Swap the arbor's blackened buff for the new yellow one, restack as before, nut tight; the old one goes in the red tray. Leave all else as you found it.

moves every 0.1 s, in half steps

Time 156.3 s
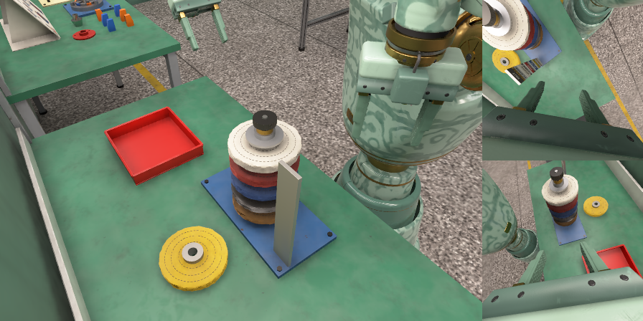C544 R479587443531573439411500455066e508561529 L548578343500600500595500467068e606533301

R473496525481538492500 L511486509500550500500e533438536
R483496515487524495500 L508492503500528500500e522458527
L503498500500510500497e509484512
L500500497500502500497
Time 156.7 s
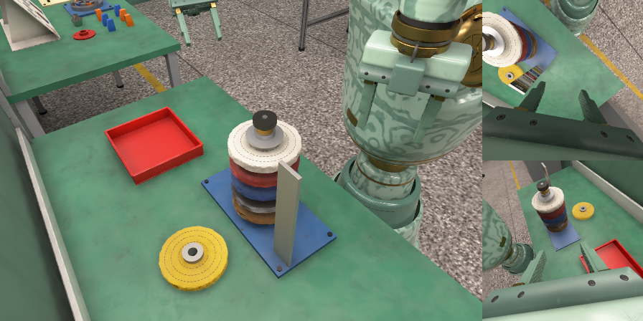C544 R476587446524567429405501469066e512565536 L549577344500600500587500450065e611524307

hold
hold
hold
hold
R500500500
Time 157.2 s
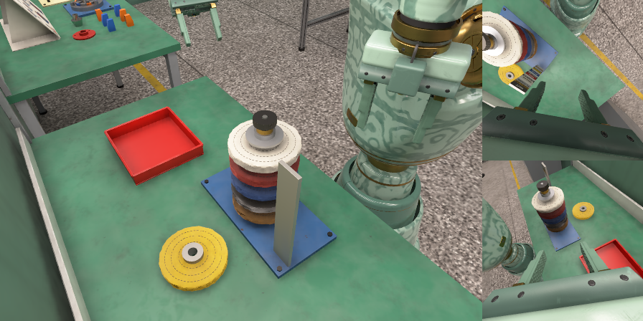C544 R476587446524567430405500469066e511565535 L549577344500600500587500451065e611524307

B501504506
B504514521
B507526538
B509535550
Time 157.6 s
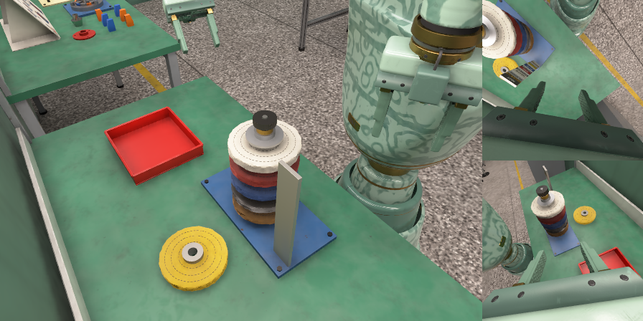C544 R475587433528567431407500463066e505565523 L554576335500600499590500456065e619524301

B509537552
B508533547
R501498506499502502500 B506522532
B503509514
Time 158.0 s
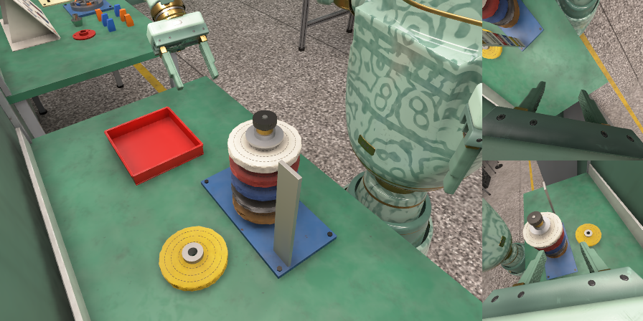C544 R476587398537567436413500451066e493565494 L568577313500600500595500469065e636524290

hold
hold
hold
R504498495
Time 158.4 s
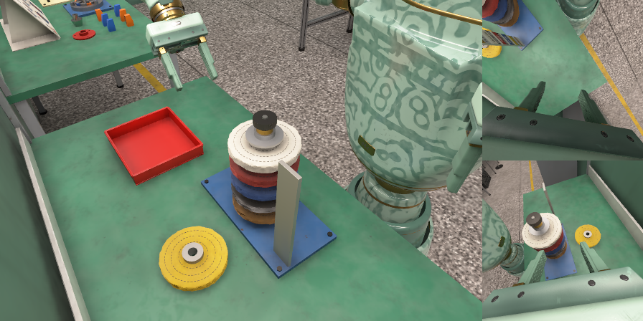C544 R476587399537567435413500451066e493565494 L568576314500600500595500469065e637524290

hold
hold
hold
hold
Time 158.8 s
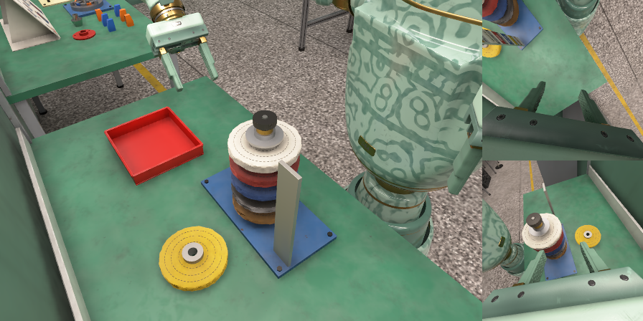C544 R476587399537567435413500451066e493565494 L568576314500600500595500469065e637524290

hold
hold
L498498499503502502500
L497500495506504505500
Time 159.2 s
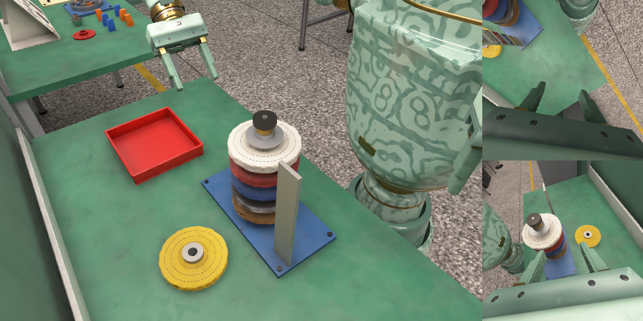C544 R476587399537567435413500451066e493565494 L568576313499600501595501469065e637525289

L495500493509506507500e511526489
L492500491514510511500e514536485
L486502489518516516500e513554480
L480506490520520520500e509566476
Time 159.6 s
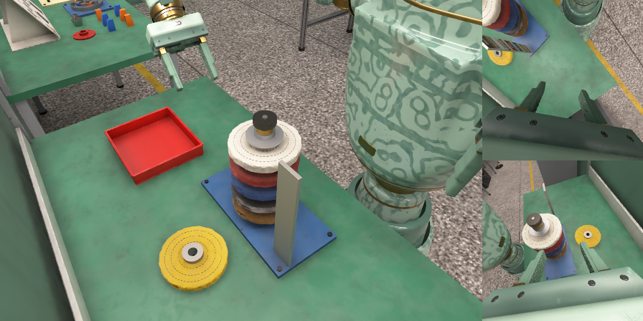C544 R476587399537567435413500451066e493565494 L566577311491599512591513462065e640534286

L475506490521524522500e501576473
L467508494521530524500e491584470
L459512501523536529500
L450512509524542531500
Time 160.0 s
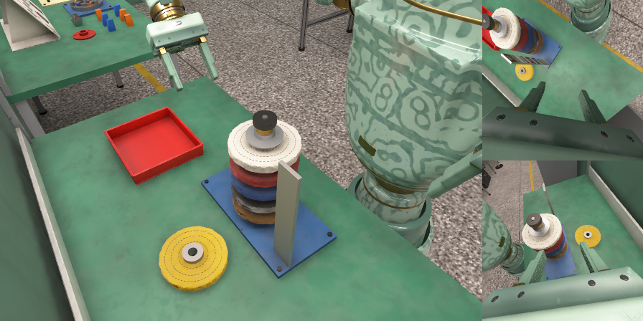C544 R476587399537567435413500451066e493565494 L558579310478592533576538446065e638553279

L440512522520550533500e441592472
L432510535517556536500e416594477
L423506549514560537500e400578485
L419502564509564537500e384558493
